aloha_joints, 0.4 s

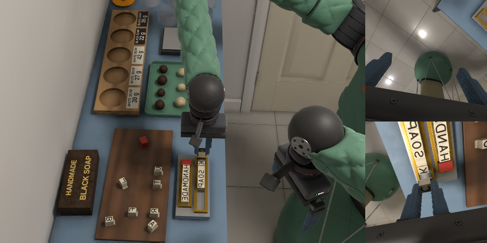R joints 116 36 -109 117 -73 78 10, 652 -61 72, 0 0 -100, 92 -40 0, 17. L joints 125 56 -99 121 -63 98 -115, 595 242 250, 0 0 -100, 0 -100 0, 110. Torso joints 492. Camera 974 611 1038, -24 -61 -76, -93 36 1
[2.184, 0.979, -1.721, 2.103, -1.101, 1.709, -2.010, 1.00, 2.024, 0.623, -1.909, 2.044, -1.277, 1.353, 0.166, 0.15, 0.492]

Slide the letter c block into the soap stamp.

[2.184, 0.980, -1.721, 2.103, -1.101, 1.709, -2.010, 1.00, 2.014, 0.624, -1.912, 2.048, -1.288, 1.344, 0.168, 0.00, 0.492]
